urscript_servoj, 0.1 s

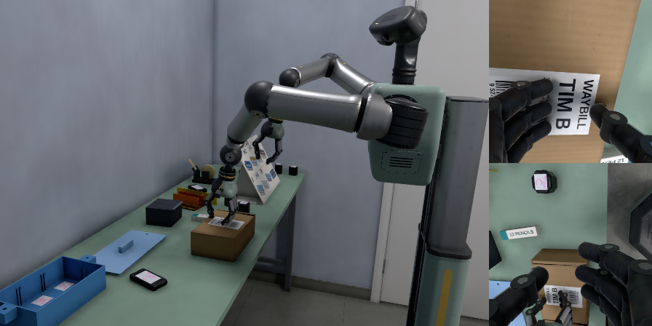R joints 126 44 -118 122 -71 9 -14, 500 -214 286, 21 1 -98, -98 1 -21, 25, tips 0 -31 145, 23 16 147, 0 12 146, -23 17 147. L joints 100 2 -125 76 -56 8 -14, 613 5 105, 17 -1 -99, 99 -1 17, 36, tips 0 28 145, 23 -25 146, 0 -26 146, -23 -26 146. Torso joints 785. Base. Camera 177 1245 616, 26 -94 -23, -96 -28 3
servoj([2.2008, 0.7675, -2.0678, 2.1328, -1.2415, 0.1509, -0.2409]) # right
rq_move(204) # right
set_thumb([0.000, -0.031, 0.145]) # right
set_index([0.023, 0.016, 0.147]) # right
set_middle([0.000, 0.012, 0.146]) # right
set_ring([-0.023, 0.017, 0.147]) # right
servoj([1.7389, 0.0311, -2.1758, 1.3201, -0.9705, 0.1386, -0.2458]) # left
rq_move(183) # left
set_thumb([0.000, 0.028, 0.145]) # left
set_index([0.023, -0.025, 0.146]) # left
set_middle([0.000, -0.026, 0.146]) # left
set_ring([-0.023, -0.026, 0.146]) # left
set_torso([0.785])
set_base([0.000, 0.000, 0.0000])

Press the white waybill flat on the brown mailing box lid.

servoj([2.2040, 0.7684, -2.0684, 2.1249, -1.2487, 0.1598, -0.2488]) # right
rq_move(205) # right
set_middle([0.000, 0.013, 0.146]) # right
set_ring([-0.023, 0.016, 0.147]) # right
servoj([1.7464, 0.0346, -2.1710, 1.3312, -0.9749, 0.1355, -0.2417]) # left
rq_move(182) # left
set_thumb([0.000, 0.027, 0.145]) # left
set_index([0.023, -0.027, 0.146]) # left
set_middle([0.000, -0.026, 0.147]) # left
set_ring([-0.023, -0.026, 0.147]) # left
